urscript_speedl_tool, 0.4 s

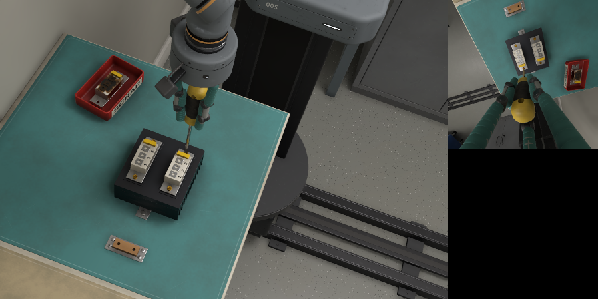R 65 876 646, 0 100 1, -100 0 -10, 28. Base. Camera 1915, 11 83 55, 99 -14 0

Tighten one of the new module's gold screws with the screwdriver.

speedl(in_tool([-0.003, 0.003, -0.001, 0.00, -0.01, -1.93]), a=5)
rq_move(216)
set_base([0.000, 0.000, 0.000])
